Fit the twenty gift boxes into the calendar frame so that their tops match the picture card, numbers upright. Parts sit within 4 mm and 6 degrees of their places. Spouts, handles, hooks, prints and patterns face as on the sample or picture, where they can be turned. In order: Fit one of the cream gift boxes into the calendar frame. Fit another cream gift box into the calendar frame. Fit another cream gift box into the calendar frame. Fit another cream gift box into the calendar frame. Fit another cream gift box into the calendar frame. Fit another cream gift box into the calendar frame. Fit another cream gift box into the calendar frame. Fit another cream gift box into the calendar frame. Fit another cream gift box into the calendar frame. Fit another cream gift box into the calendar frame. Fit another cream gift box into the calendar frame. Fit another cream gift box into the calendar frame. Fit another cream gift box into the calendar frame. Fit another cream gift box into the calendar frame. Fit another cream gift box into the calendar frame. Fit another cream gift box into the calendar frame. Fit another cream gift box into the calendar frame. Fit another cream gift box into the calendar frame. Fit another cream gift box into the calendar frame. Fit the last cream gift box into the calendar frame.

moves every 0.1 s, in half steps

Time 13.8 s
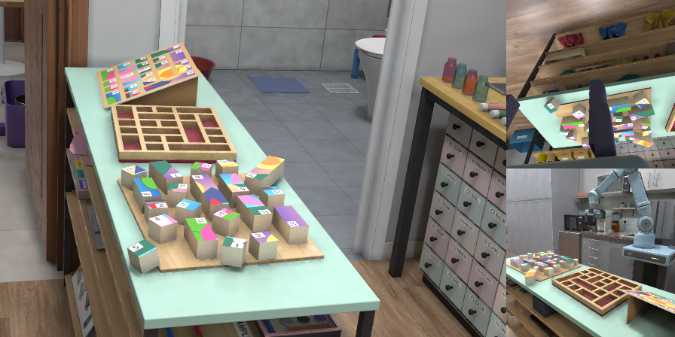C523 R387625612500600500471500596072e347528667

hold
B500496494
B500485480
B500470463
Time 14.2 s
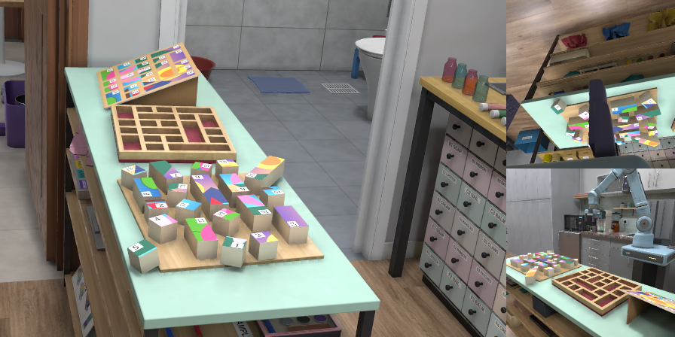C523 R385624606500600499475501597072e347528663

B501458449
B503452441
B505453440
B506459447
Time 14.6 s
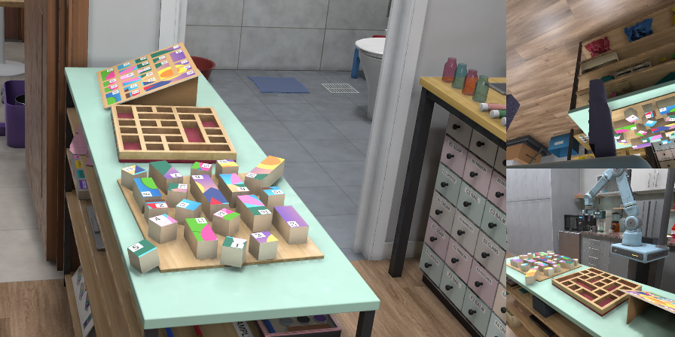C523 R376625574500600500492500600072e348528639

B505471462
B504485480
hold
hold
